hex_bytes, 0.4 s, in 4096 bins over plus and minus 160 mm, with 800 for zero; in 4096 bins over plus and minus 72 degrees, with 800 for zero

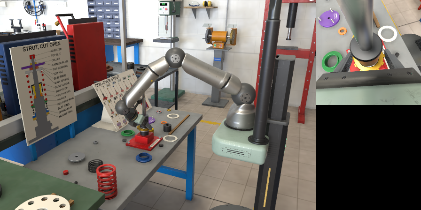R -81 657 1477, 45 71 55, 78 0 -63, 81. Base. Camera 1483, 0 34 94, 100 1 0

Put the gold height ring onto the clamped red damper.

8018068027167FB8DA59D800800800
